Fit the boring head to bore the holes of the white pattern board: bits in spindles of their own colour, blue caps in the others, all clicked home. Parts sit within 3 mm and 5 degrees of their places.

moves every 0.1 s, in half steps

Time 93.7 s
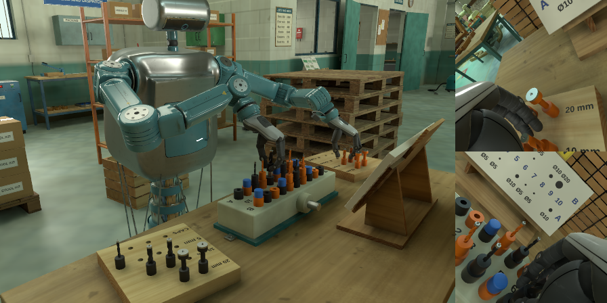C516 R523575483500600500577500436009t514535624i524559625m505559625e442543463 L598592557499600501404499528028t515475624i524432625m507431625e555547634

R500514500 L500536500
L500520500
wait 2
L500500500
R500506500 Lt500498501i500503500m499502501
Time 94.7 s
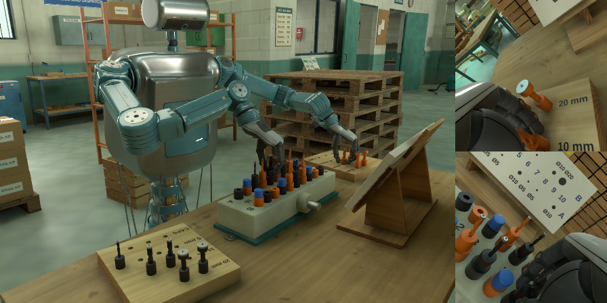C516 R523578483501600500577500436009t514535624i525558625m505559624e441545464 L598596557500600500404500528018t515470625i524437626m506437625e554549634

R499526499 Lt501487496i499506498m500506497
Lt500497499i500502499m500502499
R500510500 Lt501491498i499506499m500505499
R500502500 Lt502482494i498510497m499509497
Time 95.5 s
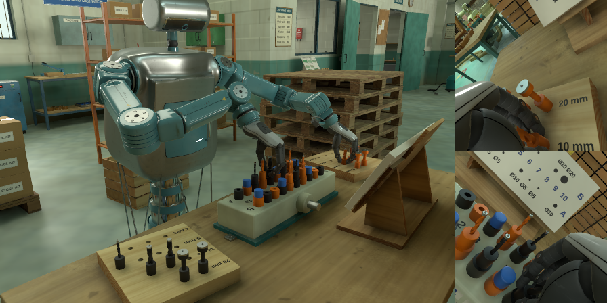C516 R522579483500600500577500436009t513534624i525558625m505559625e441545463 L598596557500600501404499528011t515466624i524440625m506441624e554549634

Rt505527489 Lt501488496
Lt501490497i499505499m500503499
R500500500 Lt501491497i499504499
hold
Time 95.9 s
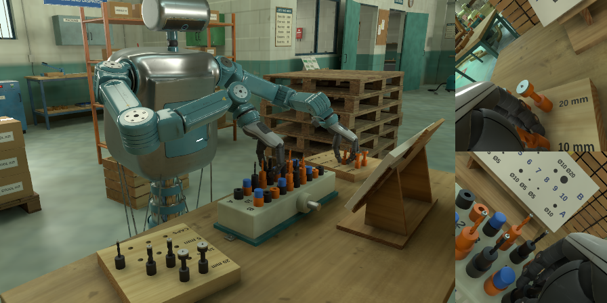C516 R522579483500600500577500436009t514534624i525558625m505558625e441545463 L598596557500600501404499528011t515467624i524440625m506441624e554549634

Lm500503499
hold
Rt504524491i497488496m501489495 L500500500t501489497i499505498
Rt501510497i498495498m501495498 L500488500t501484495i499507497m500506497
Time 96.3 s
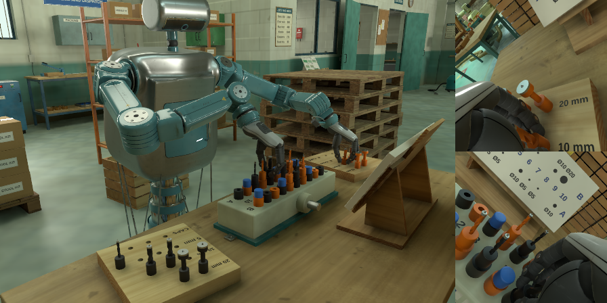C516 R522579483500600500577500436009t514534624i525558625m505559625e441545463 L598596557500600501404499528012t515467624i524440625m506440625e554549634

Rt500499500i500500499m499500500 L499470499t501486496m500505498
Ri500501500m499501500 L489460485500502500500t501490497i499505498m500504498
Rt500499500i500501500m499502500 L476460467500504500500t501489497i499506498
R500484500t500499500i500502500m500502500 L458460445500506500500t502487496m499505498
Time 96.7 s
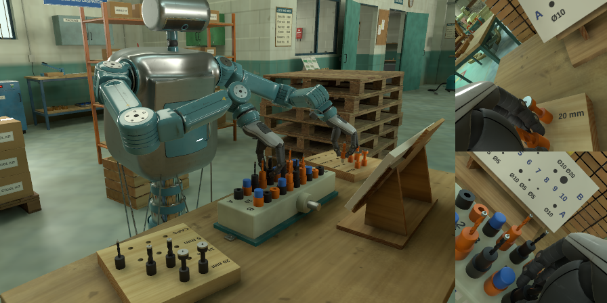C516 R522579483500600500577500436014t514532624i525560625m504561625e441545463 L595588552500600500405500530011t515466624i524440625m506440625e555548632

R499464499t500496500i500504500m500504500 L446456429500510500500t502486495i498508497m499506497
R492442490500502500500t501492500i500508500m501508500 L437456418500512500500t502485495m500507497
R485430478500504500500t501494500i499507500m501506500 L435456417500514500500t502485495i498509497
R473432459500508500500t501497500m501503500 L434458415500516500500m500507497e505494423
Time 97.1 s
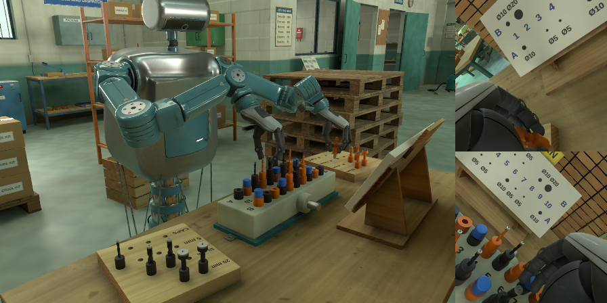C516 R520566480500600500575500434028t515525624i524568625m505568625e441540462 L581578535500600500408500539011t515466624i524440625m507440624e557549618

R458444443500512500500m501501500 L434458418500516500500e503488422
R446464429500520500500 L434458418499516501500
R442482421500524500500 L434458415499518501500
R440498418500528500500e438492476 L434460415500520500500
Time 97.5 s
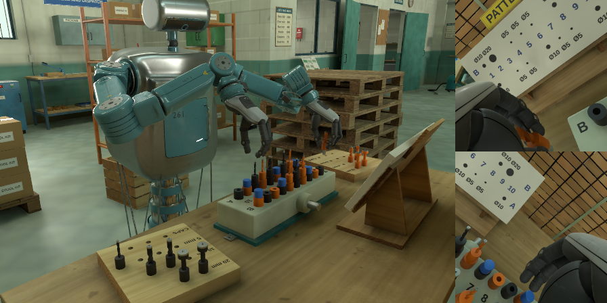C516 R509559465501600500565500424028t515525624i524568625m506568625e431536456 L567570517500600500413500550011t515466624i524440625m506440624e556547600

R438508417499530501500e437494480 L435460417500520500500
R440514418499530501500e440498486 L435460417500520500500
R441518419500532500500 L434460415500520500500
R441524419500534500500 L434466415500520500500
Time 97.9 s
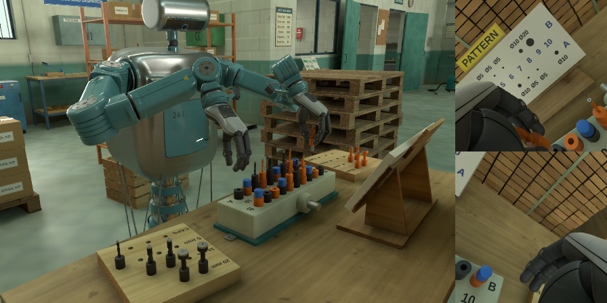C516 R496563448500600500546500411028t515525624i524568625m506568625e418536453 L553561499500600501422499562011t515466624i524440625m506440624e552542582

R440524418500534500500 L432468414497518500500e468462425
R441526419500532500500 L432474414497518500500e468450431
R441528419499530501500 L432476414500518500500e458454430
R441528419499530501500 L431488413500516500500e447468427
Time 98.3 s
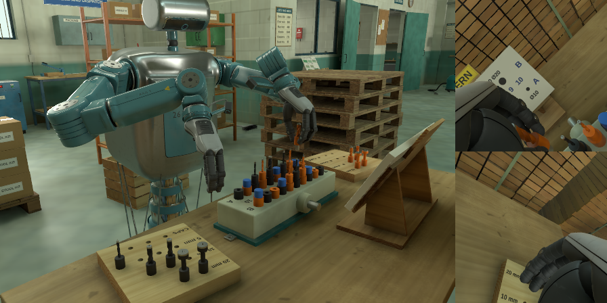C516 R483568430500600500524500403028t515525624i524568625m506568625e407537452 L539556481500600501431499572011t515466624i524440625m506440624e544533567

R441528419500530500500 L431498410497516500500e442472431
R442530421500528500500 L435518417497514500500e445468442
R444530422500524500500 L440538426500510500500e448464456
R449530432500518500500 L456556444500506500500e457476467
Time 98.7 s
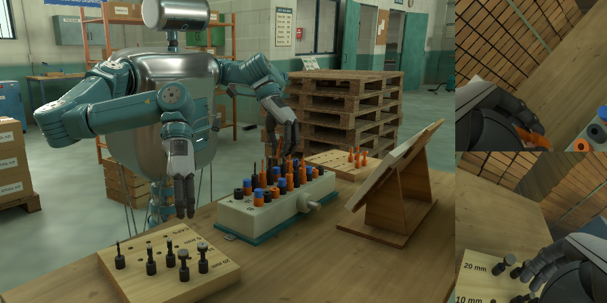C516 R471575413500600501505501400028t515525624i524568625m506568625e399537452 L525561464500600501437499578011t515466624i524440625m506440624e532526554

R456528441497514500500 L473568464497504500500e475494480
R470526459497510500500 L489562482e490504493
R482522475 L497546494e497502497
R491512489500502500500 L499524499e500498500
